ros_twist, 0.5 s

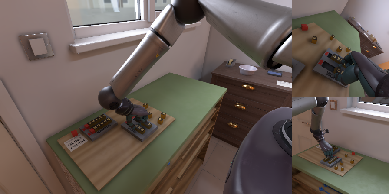R 541 2 907, 1 -2 -100, 6 -100 2, 13, tips 16 27 124, 16 65 125, 6 45 63, -10 43 56, -22 42 51. Base. Camera 140 307 1361, 63 -57 -52, -68 -73 -2

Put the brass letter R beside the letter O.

twist: {linear: {x: 0.052, y: -0.021, z: 0.038}, angular: {x: 0.00, y: 0.00, z: 0.18}}
gripper: {position: 0.020}
thumb: {thumb_x: -0.002, thumb_y: -0.006, thumb_z: 0.000}
index: {index_x: -0.002, index_y: 0.010, index_z: 0.000}
middle: {middle_x: 0.000, middle_y: 0.000, middle_z: 0.017}
ring: {ring_x: 0.001, ring_y: -0.003, ring_z: 0.010}
little: {little_x: 0.000, little_y: -0.003, little_z: 0.012}
cmd_vel: {linear: {x: 0.000, y: 0.000}, angular: {z: 0.000}}
